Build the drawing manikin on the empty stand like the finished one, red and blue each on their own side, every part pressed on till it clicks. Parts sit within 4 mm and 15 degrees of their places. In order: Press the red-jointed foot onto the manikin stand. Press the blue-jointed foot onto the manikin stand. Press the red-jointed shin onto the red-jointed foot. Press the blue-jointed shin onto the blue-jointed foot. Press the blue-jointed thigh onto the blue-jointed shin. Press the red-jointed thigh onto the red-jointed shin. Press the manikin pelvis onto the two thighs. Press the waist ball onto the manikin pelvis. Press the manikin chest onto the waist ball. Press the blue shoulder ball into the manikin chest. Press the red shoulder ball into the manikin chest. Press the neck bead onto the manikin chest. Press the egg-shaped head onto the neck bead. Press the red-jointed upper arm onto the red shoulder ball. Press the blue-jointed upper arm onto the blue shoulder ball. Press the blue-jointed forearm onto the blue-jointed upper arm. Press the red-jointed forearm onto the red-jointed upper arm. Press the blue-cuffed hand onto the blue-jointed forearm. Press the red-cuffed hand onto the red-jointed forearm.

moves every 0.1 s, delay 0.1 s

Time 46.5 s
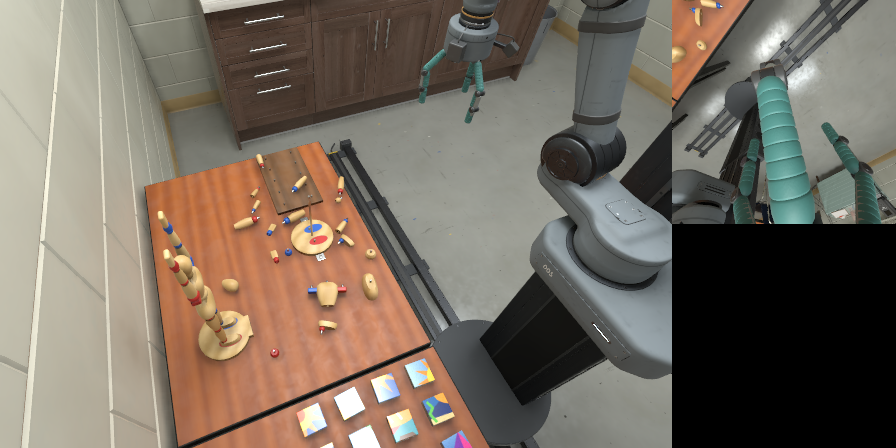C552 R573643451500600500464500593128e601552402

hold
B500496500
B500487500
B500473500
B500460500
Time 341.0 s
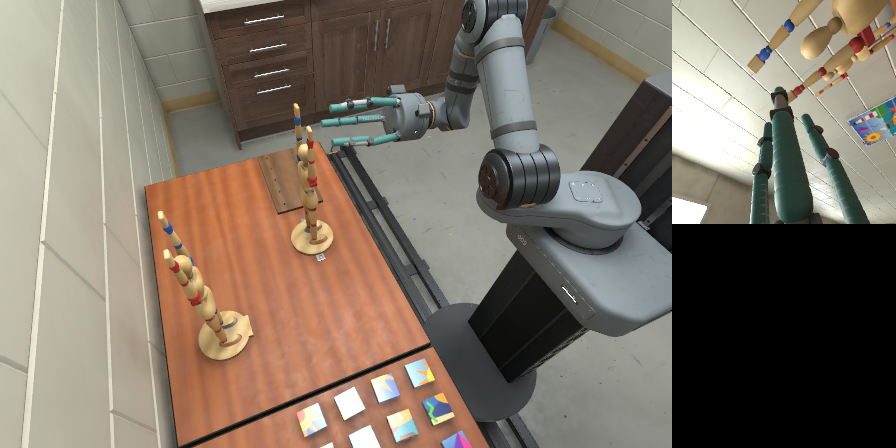C552 R504623410407485467486599493060e575576424

R513493505
hold
hold
hold
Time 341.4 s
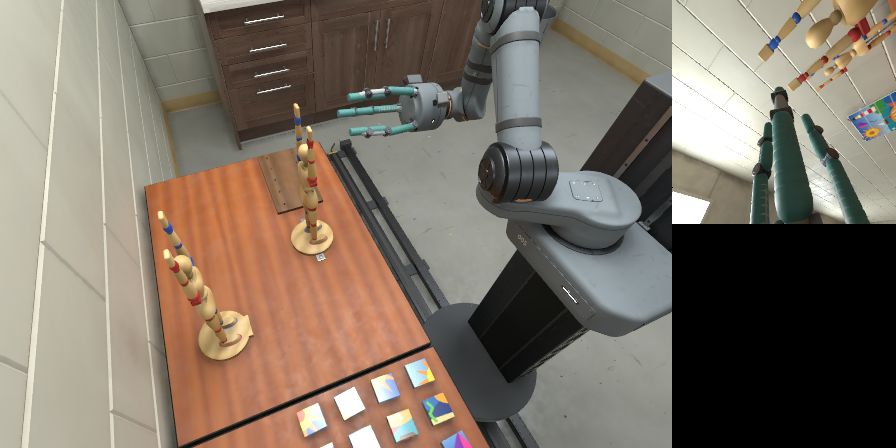C552 R509621411407485466486599493060e577574425

R500500500
hold
hold
hold
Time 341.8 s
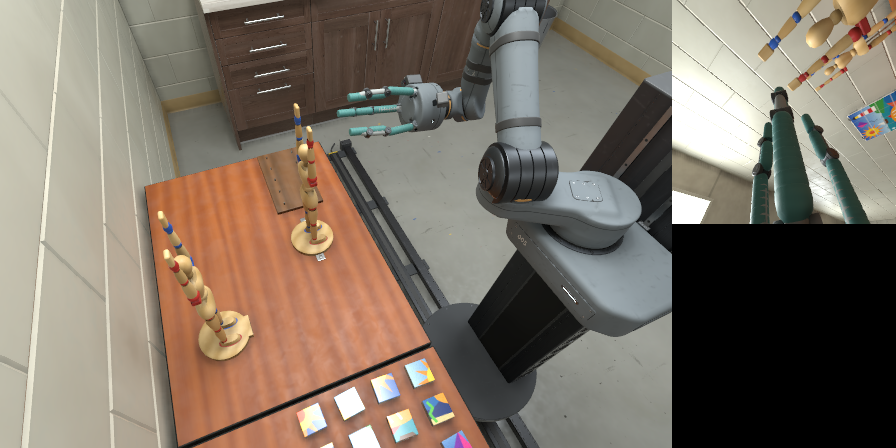C552 R509621411407484466486599493060e577574425

hold
hold
hold
hold
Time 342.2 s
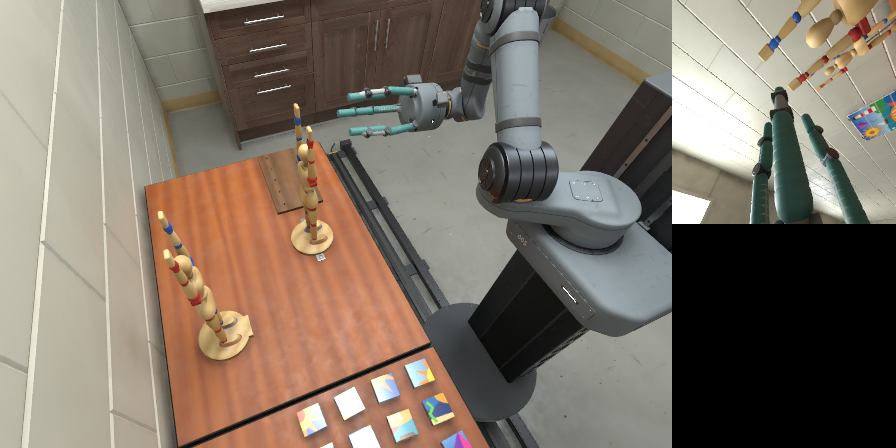C552 R509621411407484466486599493060e577574425

done
